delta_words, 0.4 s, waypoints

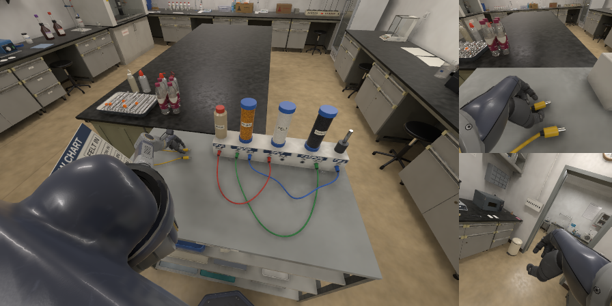R 525 431 -292, 35 84 -42, 17 -50 -85, 15, tips 15 26 124, 15 69 126, 7 43 74, -10 40 66, -22 39 59. L -248 671 678, 54 84 9, 16 0 -99, 16, tips 15 -25 124, 15 -69 125, 6 -43 74, -10 -40 66, -21 -39 59. Base. Head 39 46. Camera 693, 0 72 69, 100 0 0

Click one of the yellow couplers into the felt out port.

R right 0 open 1t500500501i500500500m500500500r500500500l500500500 L right 3 down 7 away 1 tipaway 0 close 1t500500499i500500500m500500500r500500500l500499499 B500500500
